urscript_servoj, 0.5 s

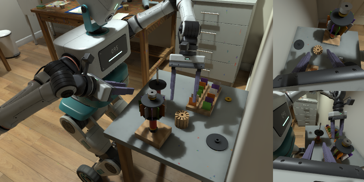R joints 145 96 -117 138 -45 62 -31, 306 -156 183, 21 81 -55, 97 -25 0, 36. L joints 121 23 -110 94 -56 54 -12, 486 -36 115, 13 -46 -88, -96 -29 1, 74. Torso joints 200. Base. Camera 686 -653 652, -44 65 -61, 85 51 -7
servoj([2.5290, 1.6820, -2.0379, 2.4053, -0.7808, 1.0831, -0.5350]) # right
rq_move(184) # right
servoj([2.1170, 0.3999, -1.9144, 1.6335, -0.9691, 0.9488, -0.2062]) # left
rq_move(108) # left
set_torso([0.200])
set_base([0.000, 0.000, 0.0000])

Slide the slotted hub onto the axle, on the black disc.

servoj([2.5254, 1.6901, -2.0391, 2.3985, -0.7746, 1.0904, -0.5519]) # right
servoj([2.0776, 0.2341, -1.9592, 1.5058, -0.9813, 0.9370, -0.1699]) # left
set_torso([0.201])
set_base([0.000, 0.000, -0.0002])
